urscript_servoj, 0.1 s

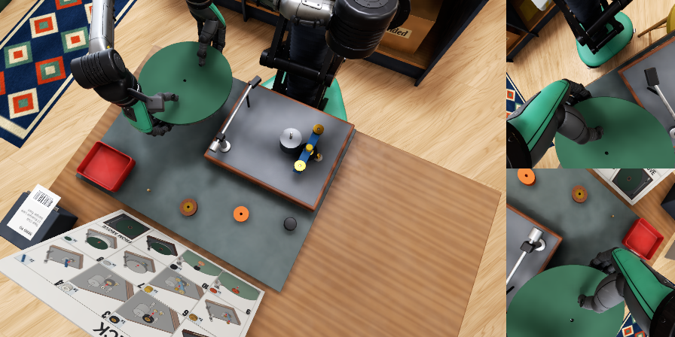R joints 97 37 -80 73 -89 103 -135, 530 -184 987, -67 10 -74, 73 -11 -68, 50, tips 15 15 124, 21 79 126, 4 80 125, -12 80 122, -28 82 109. L joints 106 -8 -88 91 -87 91 99, 362 -166 984, 67 -2 -74, 74 0 67, 50, tips 15 -14 124, 21 -79 125, 4 -80 125, -12 -80 121, -28 -82 110. Torso joints 231. Base. Camera 745 163 1588, -25 -18 -95, -40 92 -6
servoj([1.6983, 0.6452, -1.3901, 1.2794, -1.5592, 1.8006, -2.3475]) # right
rq_move(123) # right
set_thumb([0.015, 0.015, 0.124]) # right
set_index([0.021, 0.079, 0.126]) # right
set_middle([0.004, 0.080, 0.125]) # right
set_ring([-0.012, 0.080, 0.122]) # right
set_little([-0.028, 0.082, 0.109]) # right
servoj([1.8484, -0.1403, -1.5282, 1.5905, -1.5257, 1.5930, 1.7241]) # left
rq_move(123) # left
set_thumb([0.015, -0.014, 0.124]) # left
set_index([0.021, -0.079, 0.125]) # left
set_middle([0.004, -0.080, 0.125]) # left
set_ring([-0.012, -0.080, 0.121]) # left
set_little([-0.028, -0.082, 0.110]) # left
set_torso([0.231])
set_base([0.000, 0.000, 0.0000])

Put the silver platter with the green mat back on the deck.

servoj([1.7414, 0.6143, -1.3768, 1.2640, -1.5469, 1.8398, -2.3091]) # right
rq_move(127) # right
set_thumb([0.015, 0.014, 0.124]) # right
set_index([0.021, 0.075, 0.125]) # right
set_ring([-0.012, 0.077, 0.121]) # right
servoj([1.9410, -0.0872, -1.5240, 1.6315, -1.4304, 1.5815, 1.6980]) # left
rq_move(126) # left
set_index([0.020, -0.076, 0.125]) # left
set_ring([-0.012, -0.077, 0.121]) # left
set_little([-0.027, -0.082, 0.110]) # left
set_base([0.000, 0.000, -0.0002])
